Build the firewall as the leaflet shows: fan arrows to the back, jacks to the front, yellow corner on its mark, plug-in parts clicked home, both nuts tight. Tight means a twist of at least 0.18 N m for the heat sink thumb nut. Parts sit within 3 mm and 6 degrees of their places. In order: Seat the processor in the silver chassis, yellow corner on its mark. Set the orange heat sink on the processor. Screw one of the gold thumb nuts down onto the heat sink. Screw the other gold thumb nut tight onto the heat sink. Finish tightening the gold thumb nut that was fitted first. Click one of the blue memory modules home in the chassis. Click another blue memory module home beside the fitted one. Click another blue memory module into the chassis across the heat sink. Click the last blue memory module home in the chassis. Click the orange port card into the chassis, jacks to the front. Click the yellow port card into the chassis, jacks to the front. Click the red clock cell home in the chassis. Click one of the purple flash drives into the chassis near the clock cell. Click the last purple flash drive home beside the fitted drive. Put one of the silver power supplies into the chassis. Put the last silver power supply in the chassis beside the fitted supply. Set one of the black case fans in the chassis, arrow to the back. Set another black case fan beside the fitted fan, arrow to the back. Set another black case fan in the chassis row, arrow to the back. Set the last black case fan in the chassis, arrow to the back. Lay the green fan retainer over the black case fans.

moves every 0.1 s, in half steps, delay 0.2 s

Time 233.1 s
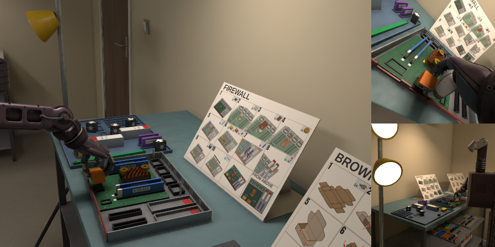C520 R444625478500600501593500538031t513516604i520560605m505560605r491536547l481535543e373561427

R501510504e500514500
R499512502e500512500
R499512502e500510500
R499510504e502510501
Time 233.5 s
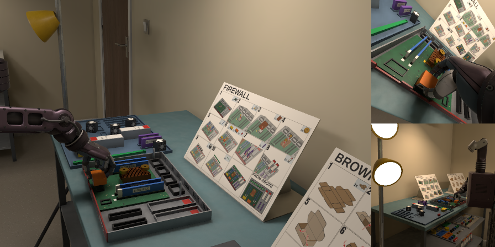C520 R444627479501600501593499537031t513516604i520560605m505560605r491536547l481535543e374564427

R501510504
R499512502
R499510502
hold
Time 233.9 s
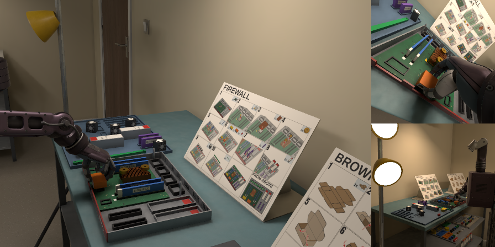C520 R444629479501600501593499537031t513516604i520560605m505560605r491536547l481535543e374566427

hold
hold
R499506502t502520495i499490497m499491497
R501514502t504534488i498483495m499484494r500500501
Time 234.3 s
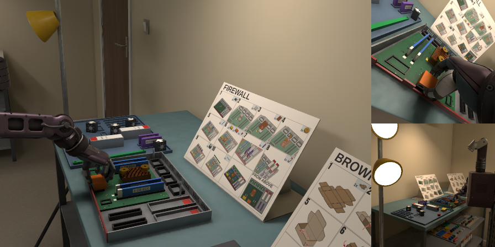C520 R444630479501600501593499537031t512516604i520560605m505560605r491536547l481535543e374567427

R501518502t506543480i497477492m499479491
R501522502t506544479
Ri498477492m500479491r500500499
Ri498476492
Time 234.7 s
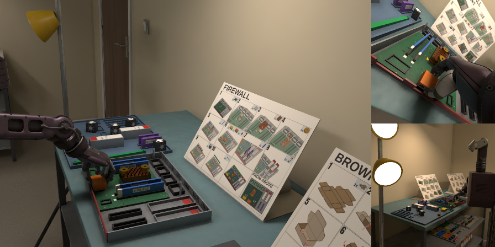C520 R444631479502600501593498537030t512517604i520559605m504559604r491536548l481535543e374567427

hold
hold
hold
R500510500t506538484i500480493m501482493
R500504500t505531489i500483495m502486495
